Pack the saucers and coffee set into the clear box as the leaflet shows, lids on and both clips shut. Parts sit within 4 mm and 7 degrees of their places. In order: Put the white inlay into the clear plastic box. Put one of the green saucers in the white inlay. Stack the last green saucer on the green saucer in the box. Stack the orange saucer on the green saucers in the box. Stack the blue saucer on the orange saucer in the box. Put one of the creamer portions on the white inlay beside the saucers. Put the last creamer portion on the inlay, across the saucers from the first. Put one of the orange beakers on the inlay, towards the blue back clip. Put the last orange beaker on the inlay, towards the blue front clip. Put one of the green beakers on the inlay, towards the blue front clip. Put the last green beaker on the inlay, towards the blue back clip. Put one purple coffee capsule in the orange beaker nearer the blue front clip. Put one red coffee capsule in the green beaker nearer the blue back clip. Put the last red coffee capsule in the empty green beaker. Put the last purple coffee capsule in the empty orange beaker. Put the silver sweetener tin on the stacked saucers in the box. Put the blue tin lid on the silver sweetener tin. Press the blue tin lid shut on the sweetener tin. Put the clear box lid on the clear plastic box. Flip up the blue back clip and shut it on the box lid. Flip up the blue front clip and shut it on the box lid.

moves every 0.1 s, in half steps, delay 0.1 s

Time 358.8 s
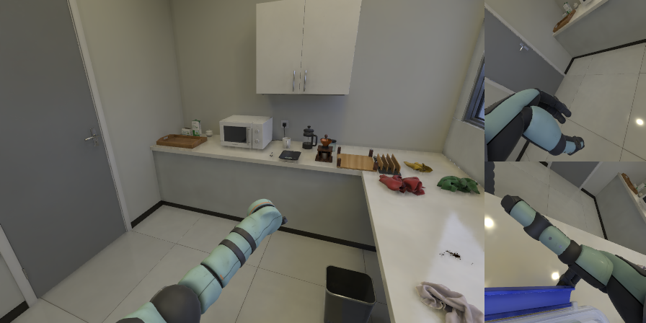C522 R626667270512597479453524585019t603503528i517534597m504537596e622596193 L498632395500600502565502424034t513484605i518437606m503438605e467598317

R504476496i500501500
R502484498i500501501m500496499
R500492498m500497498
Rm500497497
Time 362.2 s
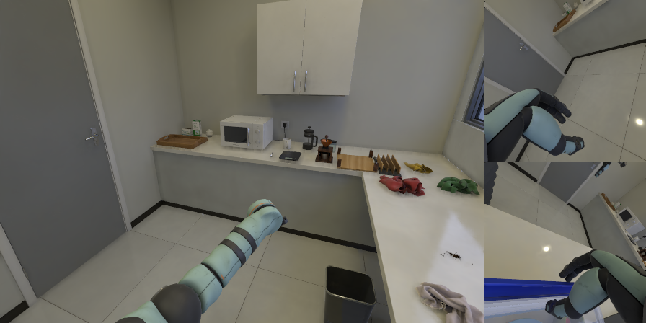C522 R629659260504600494452507587040t513514604i518564605m505570607e622589178 L499633395500600502565501424034t513484605i518437606m503438605e468597317

Rt500512500i500488500m498498499
Rt500512500i500489500
Rt500513500i500494500
Rt500506499i499496499m499496499
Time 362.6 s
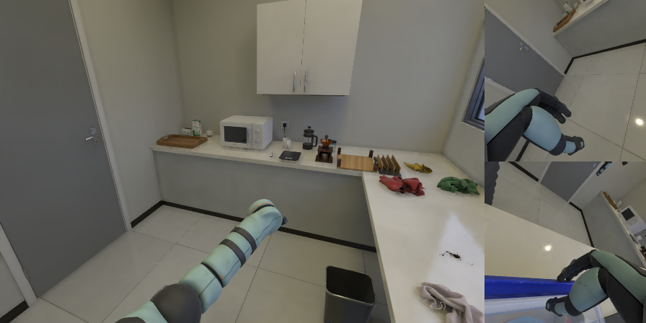C522 R629659260505600493452509587035t513516606i518556606m504571606e622588179 L499633395500600502565501424034t513484605i518437606m503438605e468597317

Rt500509498i499494498m499495499
hold
Rt500509498
hold
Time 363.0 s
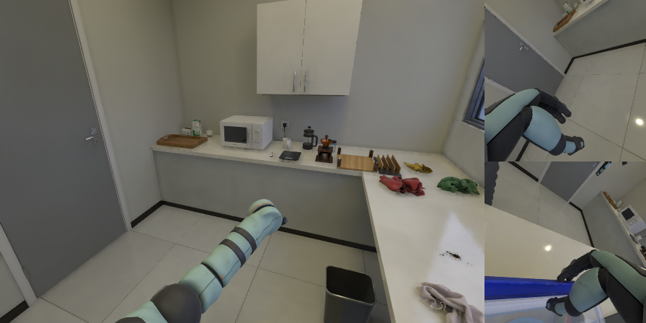C522 R629659260504600493452508587031t513519605i518555606m504570606e622589179 L499633395500600502565501424034t513484605i518437606m503438605e468597317

hold
hold
hold
hold
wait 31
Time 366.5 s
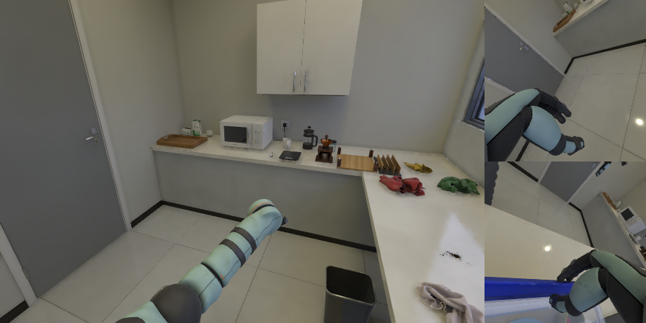C522 R629659260504600493452508587027t513523603i518555606m504570605e622589178 L498633395500600502565501424034t513484605i518437606m503438605e468597317

hold
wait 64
R506502494t501500500i499498499
R506490494t500492501i500507500m500501500
R504480496t500483501i500517500m500505500
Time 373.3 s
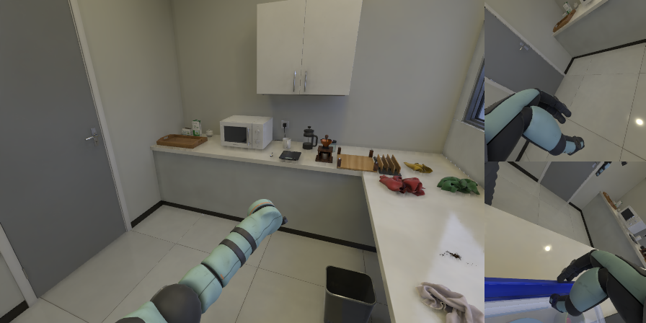C522 R629659259504600493452508587026t513523604i518554605m503569605e622588178 L498633395500600502565501424034t513484605i518437606m503438605e468597317

R498474496t500481501i500521500m500507500
Rt500487500m500505500
R496490498
hold
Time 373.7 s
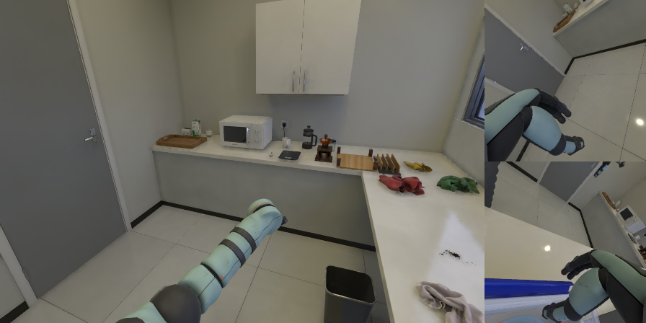C522 R628655259504600493452508588058t513505605i518574605m503575605e621585177 L498632395500600502565502424034t513484605i518437606m503438605e467598317

hold
R498498500
hold
hold
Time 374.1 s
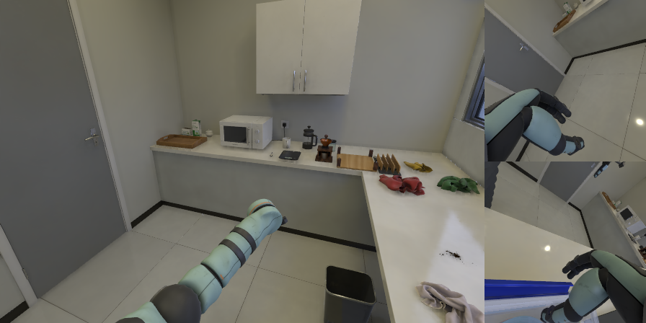C522 R628655259504600493452508587059t513503604i518576605m504575605e621585177 L498632395500600502565502424034t513484605i518437606m503438605e467598317

hold
hold
R498508498t500497500i500503500m500503500
R500520498
R500522498t500497500
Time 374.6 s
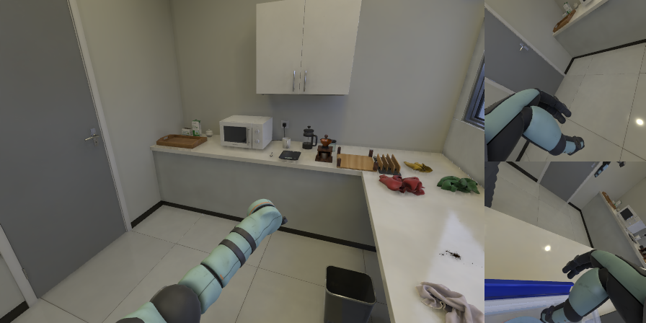C522 R629658259504600493452508588063t513501604i518578605m503577605e621587177 L498632395500600502565502424034t513484605i518437606m503438605e467598317

R498520498
R498510498
hold
hold
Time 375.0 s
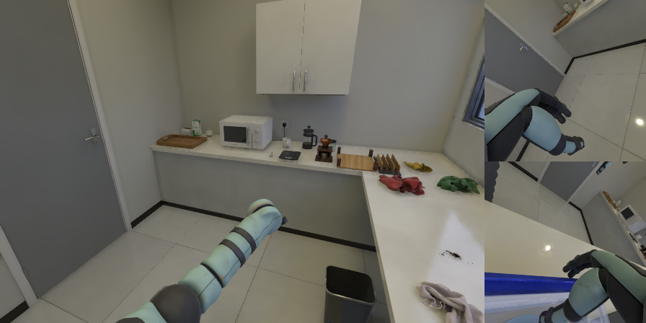C522 R629661259504600493452508588066t513500604i518578605m503578605e620589178 L498632395500600502565502424034t513484605i518437606m503438605e467598317

Rt500503500i500497500m500497500
R500498498t500509500i500491500m500492500
Rt500512500i500487500m500488500
R500496498t500512500i500488500m500501500
R500496496t500511500i500488500
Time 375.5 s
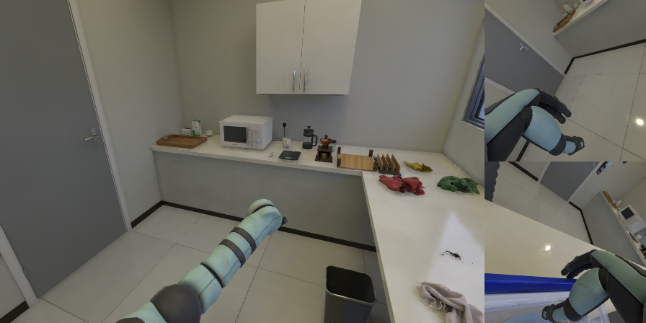C522 R629661259504600493452508587046t513510605i518566605m504570606e620589178 L498632395500600502565502424034t513484605i518437606m503438605e467598317

R502498496t500511500i500488500
Rt500510500i500488500
R500500498t500510500i500502500
R500500498
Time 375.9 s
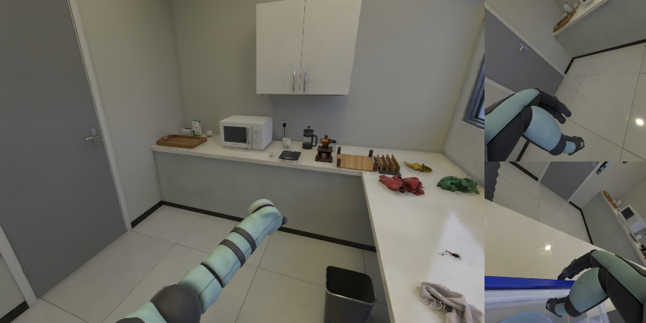C522 R630660258504600493452509587036t513517605i518556606m503576605e621589178 L498632395500600502565502424034t513484605i518437606m503438605e467598317

R500500498t500508498i500494498m500496500
Rt501520493i499481495m500491499
Rt503531486i499474490m500487498
R498500498t504532485i499476490m500489498
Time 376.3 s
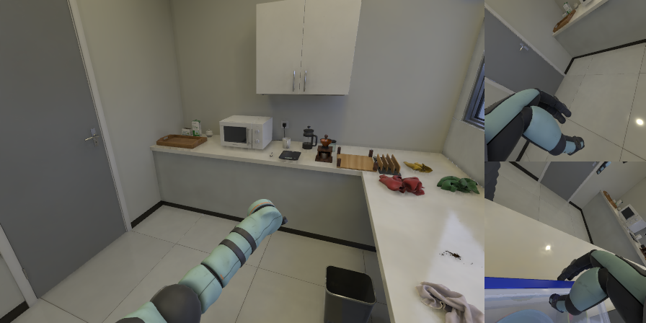C522 R630661258504600493452509587022t511526603i517552604m503568605e620589178 L498632395500600502565502424034t513484605i518437606m503438605e467598317

Rt507532485i499474488m500490498
Rt509527487i499475488m500491498
Rt508526487i498474488
Rt509527485i498473487m500492498
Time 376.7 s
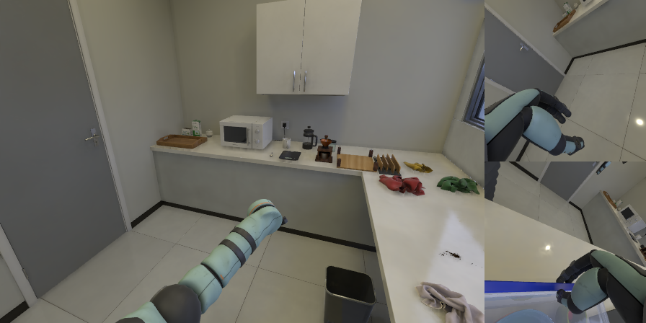C522 R630660258505600493452509587010t508533601i518549605m504562604e621589178 L498632395500600502565502424034t513484605i518437606m503438605e467598317

Rt509528484i498473486m500492498
Rt509530484i497472486m500491498
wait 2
Rt509525487i497476487m500494498
Rt509520491i498479490m500496499
Rt509516494i498482492m500498500
R500498498t508514495i498484493m500499500
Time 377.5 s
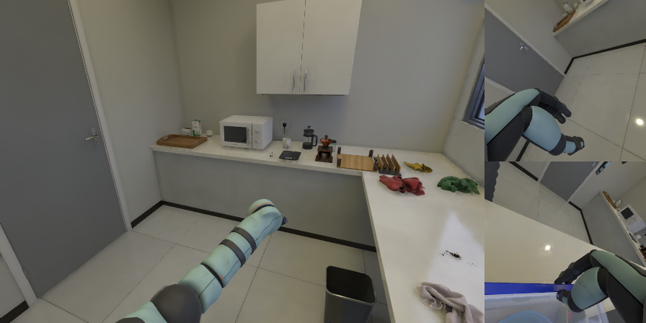C522 R630660258504600493452508588008t507533602i518547606m504561604e621589178 L498632395500600502565501424034t513484605i518437606m503438605e467598317

Rt509514495
hold
hold
R498496498
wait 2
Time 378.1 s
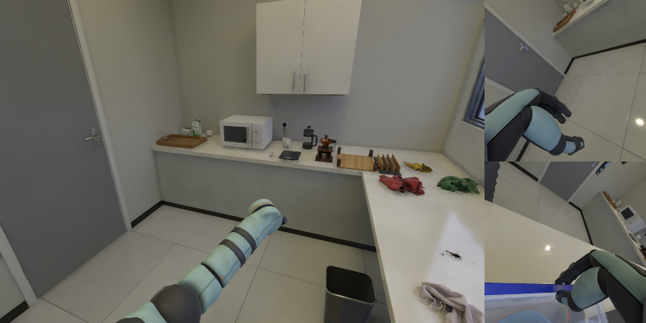C522 R630660258504600493452508587009t508532602i518547606m504561605e621588177 L498632395500600502565502424034t513484605i518437606m503438605e467598317

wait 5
Rt510515494
Rt505509497i499490496m500499500
Rt500501500i500499500m500499500
Rt500499500i500501500m500501500
Rt500498500i500501500m500502500
Rt501497500i500501499m500503500
Rt501497500i500502499m500503500
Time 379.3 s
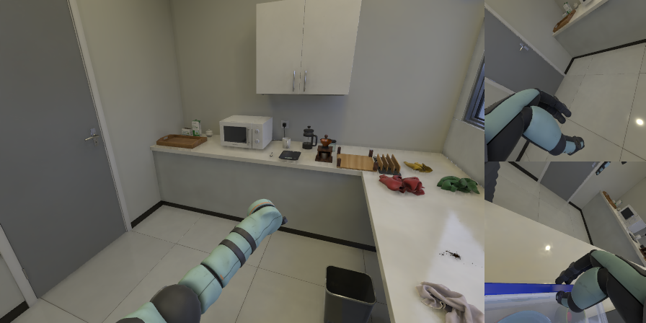C522 R630659258504600493452508587013t507531602i518550607m504563605e621588178 L498632395500600502565502424034t513484605i518437606m503438605e467598317

Rt502490501i499508499m500505500
Rt504488502i499512499m500503500
Rt506487502i500508499m499500500
Ri500503500m500498501
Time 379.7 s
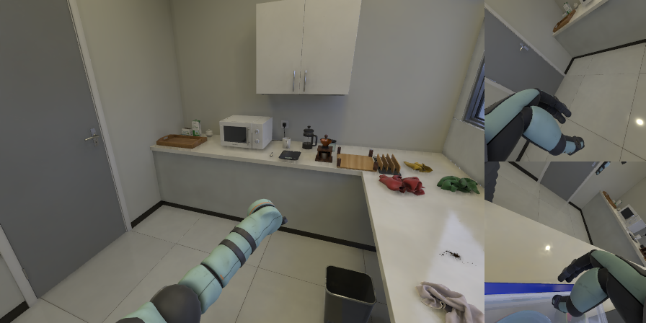C522 R630660258504600493452508587031t511520604i517560605m504567605e621588177 L498632395500600502565502424034t513484605i518437606m503438605e467598317

R496486498t502499500m500496500
R498468498t500502500i500499500m500496500
R490448496m500495500
R470428491m500496500
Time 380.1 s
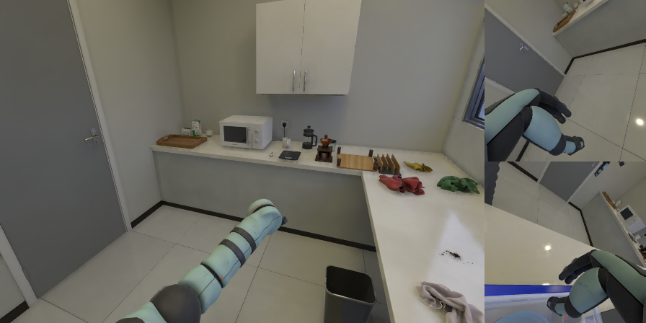C522 R629653258504600493452508588029t513519604i517559605m504562605e621583176 L498632395500600502565502424034t513484605i518437606m503438605e467598317

R447420484m500497500
R431424481
R423430482
R421434482e489436480
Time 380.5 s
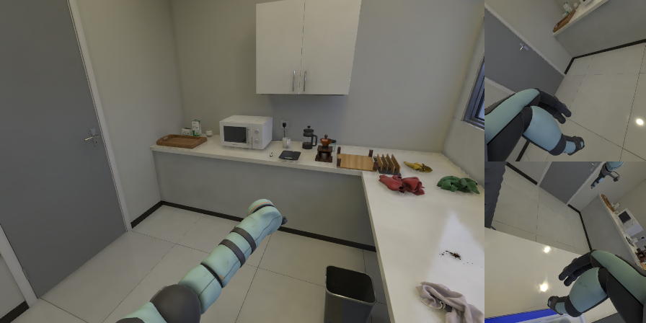C522 R616637254505600493452508588027t513519604i518559605m504559605e622565170 L498632395500600502565502424034t513484605i518437606m503438605e467598317

R427440483e487456479
R443452485e487478481
R463468488e489496484
R484484495
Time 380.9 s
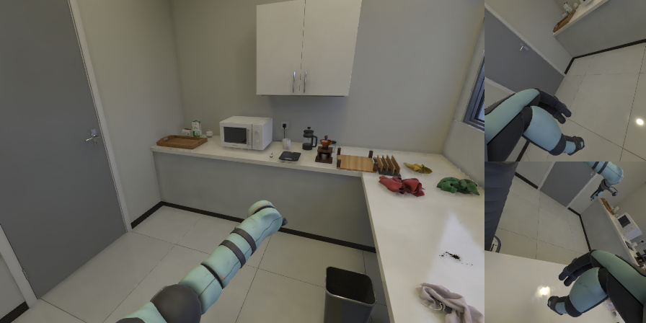C522 R604628251505600493452508588027t513519604i518559605m504559605e619559166 L498633395500600502565502424034t513484605i518437606m503438605e467598317

hold
hold
R496498498
hold
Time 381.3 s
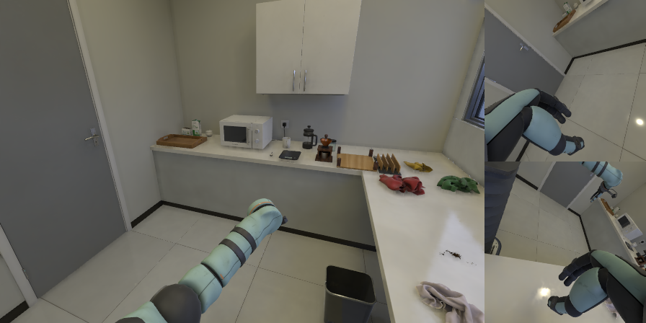C522 R604627251504600493452508587027t513519604i518559605m504559605e619559165 L498632395500600502565502424034t513484605i518437606m503438605e467598317

hold
hold
hold
hold
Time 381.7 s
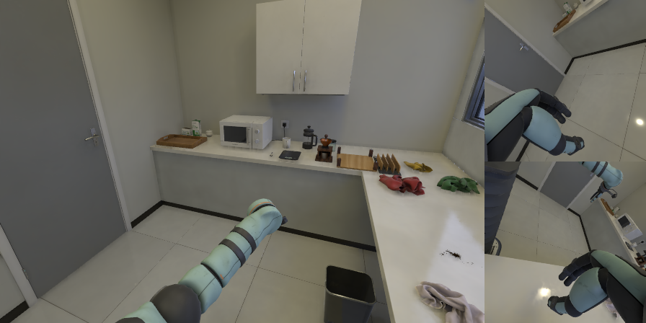C522 R604627251504600493452508587027t513519604i518559605m504559605e619559165 L498632395500600502565502424034t513484605i518437606m503438605e467598317

hold
hold
hold
hold
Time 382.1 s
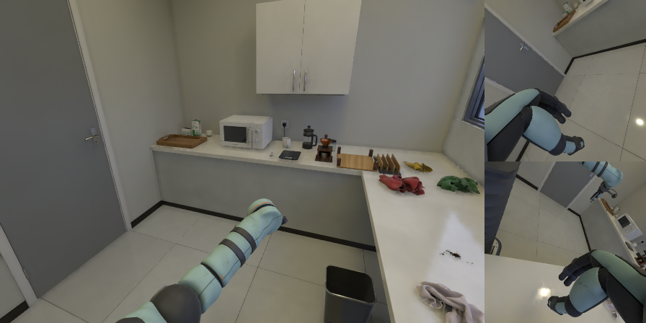C522 R604627251504600493452508587027t513519604i518559605m504559605e619559165 L498632395500600502565502424034t513484605i518437606m503438605e467598317

hold
hold
hold
hold
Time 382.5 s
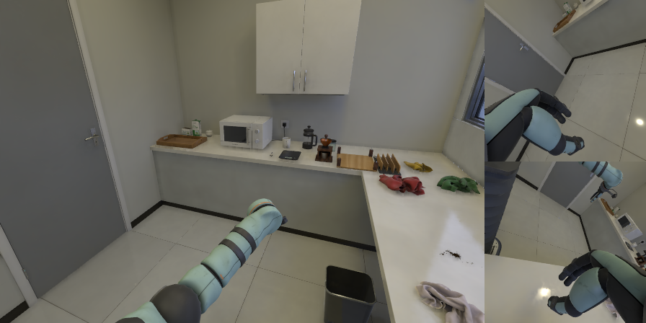C522 R604627251504600493452508587027t513519604i518559605m504559605e619559165 L498632395500600502565502424034t513484605i518437606m503438605e467598317

done
